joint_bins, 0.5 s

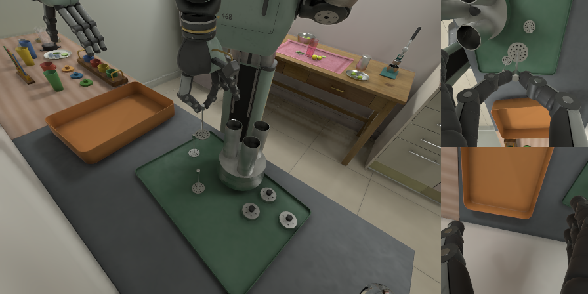R joints -14 132 19 117 -70 36 46, 436 -389 337, 0 0 -100, 0 100 0, 126, tips 0 -75 145, 23 74 147, 0 74 147, -23 74 147. L joints 130 8 -119 99 -64 39 -32, 487 22 295, -6 3 -100, 86 -51 -7, 6, tips 0 14 145, 23 -83 143, 0 -9 146, -23 -88 141. Torso joints 709. Base. Camera 852 187 560, -67 -21 -71, -36 93 7

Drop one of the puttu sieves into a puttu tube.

128 128 128 127 128 128 127 255 128 128 128 128 128 128 128 128 128 128 128 128 162 165 111 162 126 137 45 0 128 128 128 128 131 129 128 128 128 128 127 128 127 128 128 128
